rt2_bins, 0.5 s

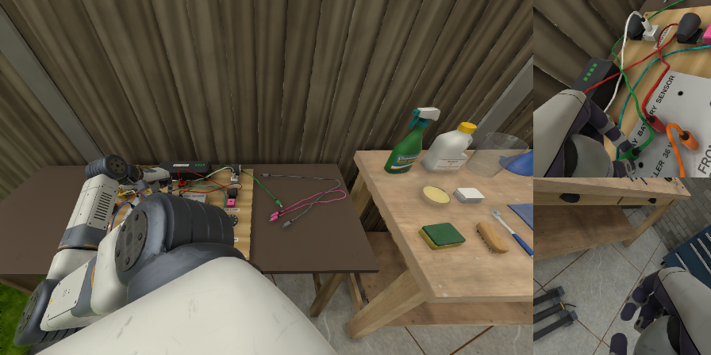R 392 -470 1092, 0 0 -100, 100 0 0, 6, tips 18 32 106, 18 62 108, 7 44 74, -10 40 66, -22 39 59. L 47 688 890, 1 1 -100, -88 -48 -2, 0, tips 11 -35 125, 16 -56 126, 7 -45 63, -10 -43 55, -22 -42 50. Base. Head 58 43. Camera 93 71 1448, 38 62 -69, 85 -52 0

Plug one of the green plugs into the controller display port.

0 128 128 128 128 128 128 237 128 128 128 128 128 128 128 128 128 128 128 128 128 128 128 126 129 131 69 94 126 255 128 128 128 128 128 128 128 128 128 128 128 128 128 128 128 128 128 128 128 128
